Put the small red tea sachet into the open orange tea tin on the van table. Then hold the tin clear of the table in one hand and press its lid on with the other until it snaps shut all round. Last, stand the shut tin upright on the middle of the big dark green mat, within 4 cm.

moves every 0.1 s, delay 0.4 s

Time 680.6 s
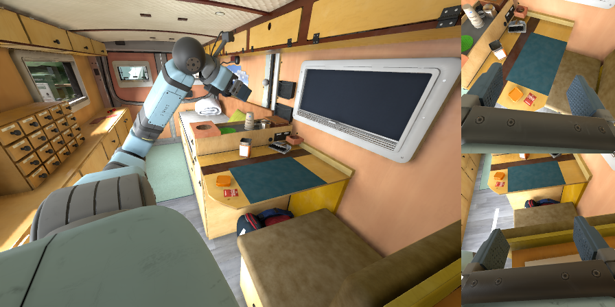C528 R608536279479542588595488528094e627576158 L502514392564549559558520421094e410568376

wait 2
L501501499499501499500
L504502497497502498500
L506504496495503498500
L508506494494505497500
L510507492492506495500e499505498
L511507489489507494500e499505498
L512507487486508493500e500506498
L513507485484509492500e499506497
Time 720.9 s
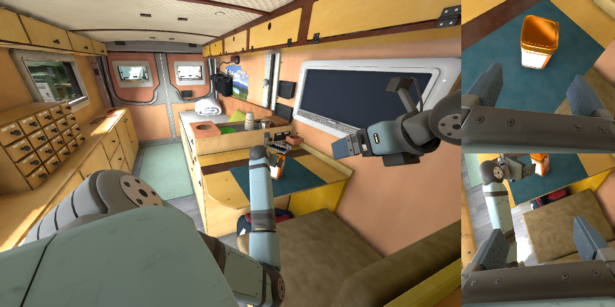C528 R569539337490564576599500513094e613557223 L545598425545556570584500446094e519624307

hold
hold
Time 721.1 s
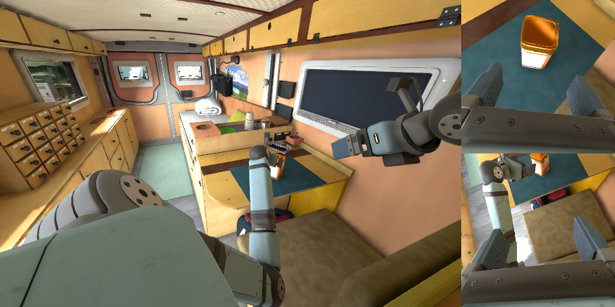C528 R569539337490564576599500513094e613557223 L545598425545556570584500446094e519624307

done
